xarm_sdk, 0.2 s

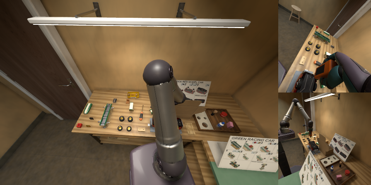R 398 -61 259, -1 1 -100, 46 89 0, 36, tips 8 20 124, 22 69 125, 5 74 126, -13 65 122, -28 103 103. Base. Camera 22 142 926, 67 -10 -73, -15 -99 0
arm.set_servo_cartesian([398.1, -61.2, 259.5, -180.0, -0.7, 152.4])
arm.set_gripper_position(320)
arm.move_thumb(8.3, 20.2, 123.6)
arm.move_index(22.4, 69.1, 125.4)
arm.move_middle(4.8, 73.6, 125.5)
arm.move_ring(-13.3, 65.0, 121.7)
arm.move_little(-28.2, 103.0, 103.0)
base.move(0.0, 0.0, 0.0)

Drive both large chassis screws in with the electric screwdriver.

arm.set_servo_cartesian([398.1, -60.7, 261.9, -180.0, -0.4, 162.4])
arm.set_gripper_position(186)
arm.move_thumb(14.0, 52.5, 113.5)
arm.move_index(20.4, 51.0, 119.4)
arm.move_middle(4.2, 62.0, 122.5)
arm.move_ring(-12.3, 63.1, 120.7)
arm.move_little(-27.8, 103.0, 103.0)
base.move(-0.2, 0.1, 0.0)
